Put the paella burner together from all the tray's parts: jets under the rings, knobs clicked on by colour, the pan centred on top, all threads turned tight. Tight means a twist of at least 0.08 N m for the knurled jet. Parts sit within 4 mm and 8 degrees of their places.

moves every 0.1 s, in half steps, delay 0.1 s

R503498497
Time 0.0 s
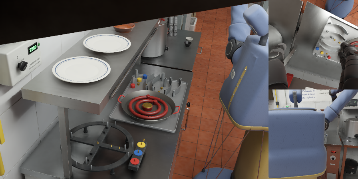C532 R576680753500600500506500400152t500408677i515590678m485590678e684582782

R503494497
R503488499e499494504
R503478499e498484506
R501470496e498476506
R501462496e498470506
R503454497e501462503
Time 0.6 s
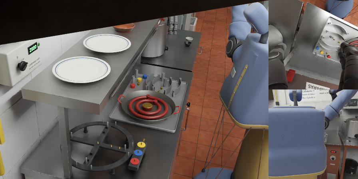C532 R576675753500600500506500400152t500408677i515590678m485590678e684576782

R503446497e502458501
R503446497e502458501
R503450497e499460502
R503456497e499462504
R503458497e498462506
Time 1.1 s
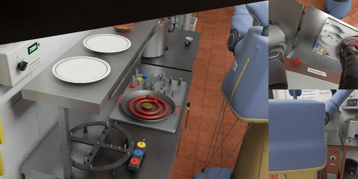C532 R576663753500600500506500400152t500408677i515590678m485590678e684565781

R503454499e498460506
R503454497e498460506
R501452496e499460504
R501456496e499462504
R503458497e498464506
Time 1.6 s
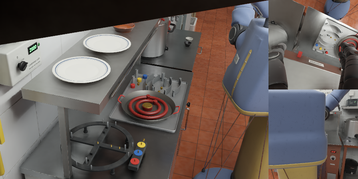C532 R576651753500600500506500400152t500408677i515590678m485590678e684553781

R503456497e501462504
R503454497e501462504
R503456497e500464506
R503456497e498462506
R503454497e499460504
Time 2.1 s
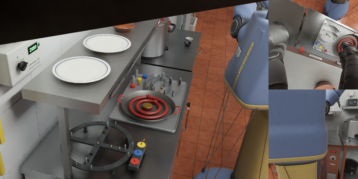C532 R576640753500600500506500400152t500408677i515590678m485590678e684542781

R503456497e499462504
R503456497e501464504
R503456497e499462504
R503456497e498462506
R503456497e498462506
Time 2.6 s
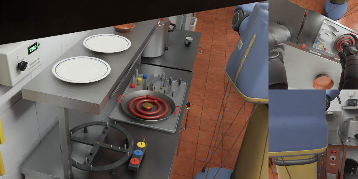C532 R576629753500600500506500400152t500408677i515590678m485590678e684531781

R503456497e498462506
R503456497e498462506
R503452497e499460504
R503454497e499460504
R503462497e497464508
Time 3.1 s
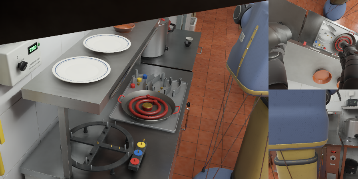C532 R576617753500600500506500400152t500408677i515590678m485590678e684519781

R503470497e496470511
R501478496e497482509
hold
hold
hold
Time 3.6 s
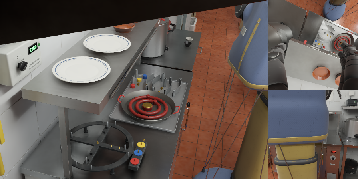C532 R576613752500600500506500400152t500408677i515590678m485590678e683514782

hold
hold
R515548518503500497500t500502500i500498500m500498500
R526600539507500492500t500511500i500489500m500489500
R531634550509498493500t500512500i500488500m500488500
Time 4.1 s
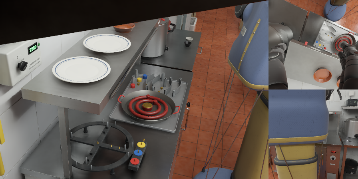C532 R579623757503600502506502400152t500412677i515586679m485586679e681518786

R531636550510496495500t500511499i500489499m500489499
R532636541510496497500t500508499i500490499m500490499
R529630532511494500500t500506500i500489500m500489500
R523634523509492505500t500506500i500488500m500488500e474566554
R515640516507492509500t500506500i500488500m500488500
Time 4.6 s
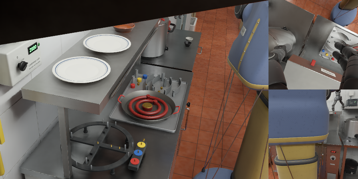C532 R585660768504599510511509401119t500426677i515568678m485568678e674533800

R502640507505492515500t500507500i500488500m500488500
R489636496503492522500t500508500i500488500m500488500
R472628479500496530500t500508500i500488500m500488500
R455618465497500533500t500509500i500488500m500488500e484624562
R441604451493504538500t500509500i500488500m500488500e484630556
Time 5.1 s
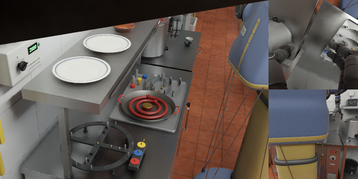C532 R579696766485598510513512402089t500438677i515550678m485550678e666560816

R430586442489508541500t500510500i500488500m500488500
R423564436487514540500t500510500i500488500m500488500
R423552431484516539500t500510500i500488500m500488500
R423540431482518538500t500512500i500488500m500488500
R428526435479522533500t500512500i500488500m500488500
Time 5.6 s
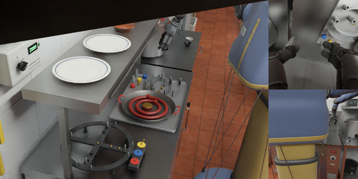C532 R559714751454589502498501400057t500453677i515532678m485532678e663599827

R435514440479522528500t500512500i500488500m500488500
R437510441479522528500t500512500i500495500m500495500
R433508437474526529500t500512500i500495500m500495500e501618496
R429502433469530527500t500513500e493614491
R427498433466534528500t500503499i500496499m500496499e484600486
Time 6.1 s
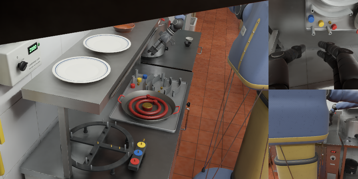C532 R541717736435576496478476405027t500472677i515521678m485521678e662639828

R425492430460538528500t500514495i500487496m500487496e482598479
R428488429452542527500t500503499i500498499m500498499e485600471
R431486428446546525500t500512497i500493498m500493498e485610467
R434484431440548523500t500496502i500506502m500506502e489622455
R439482433436546519500t500498502i500506502m500506502e493630444
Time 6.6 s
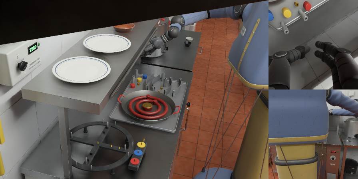C532 R522715718419559495456434439009t500482674i515514676m485514676e655671818

R445480440434546516500e497630439
R452480446433546514500e499624434
R458482451434544512500e502614430
R465484455433540509500e505606429
R470484459433538508500e506600426
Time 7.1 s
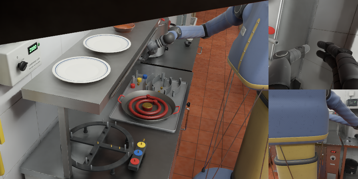C532 R509712704413548497452413508020t500478676i515520678m485520678e652703799

R474486461431538507500e508598420
R474488461427540507500e510598410
R477492464428540506500e513596405
R481492470432538505500e515584406
R486494474430536504500e518578404
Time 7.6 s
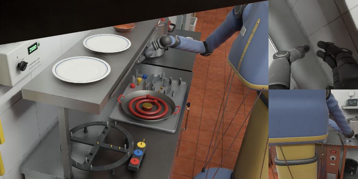C532 R502709695410544498468439573020t500478676i515521678m485520678e653729775

R489496477426538505500e523578396
R492500480426538505500e524574387
R494502481428538504500e525568386
R497502486444530503500e520548411
R500500494471516502500e512522455
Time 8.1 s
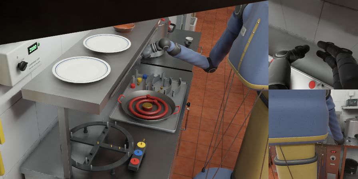C532 R500710690409541499497497600020t500478676i515521678m485521678e659747746

hold
hold
hold
hold
hold
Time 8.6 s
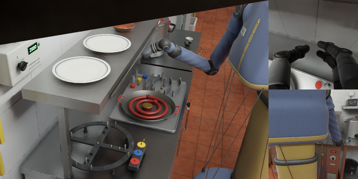C532 R500710690409541500499500600020t500478676i515521678m485521678e659747745

R503494492
R505492493
R505494493
hold
hold
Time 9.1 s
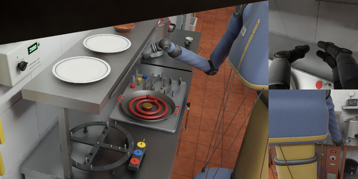C532 R500710689409541500499500600020t500478676i515521678m485521678e659747745

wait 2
Re508490501
R503498497e515478501
Re518472502
Re516474502
R501496496e513478500
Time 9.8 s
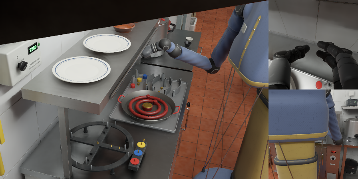C532 R500710689409541500499500600020t500478676i515521678m485521678e662742745

Re509484499
hold
hold
hold
R503496497
hold
